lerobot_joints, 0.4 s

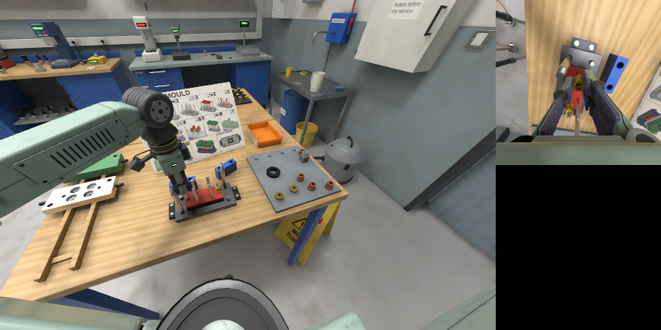R joints -74 111 73 120 63 93 -154, 605 53 110, 1 0 -100, 97 23 1, 17. Torso joints 619. Base. Camera 234 -28 495, 69 -24 -68, -33 -94 0
{"j1.pos": -73.8, "j2.pos": 111.4, "j3.pos": 72.5, "j4.pos": 120.1, "j5.pos": 63.3, "j6.pos": 93.2, "j7.pos": -153.9, "grip.pos": 14, "t1.pos": 619.3, "forward.pos": 0.0, "left.pos": 0.0, "turn_left.pos": 0.0}

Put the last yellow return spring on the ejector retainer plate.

{"j1.pos": -73.6, "j2.pos": 108.9, "j3.pos": 76.0, "j4.pos": 122.6, "j5.pos": 67.1, "j6.pos": 90.9, "j7.pos": -155.1, "grip.pos": 9, "t1.pos": 618.9, "forward.pos": 0.0, "left.pos": 0.0, "turn_left.pos": 0.0}
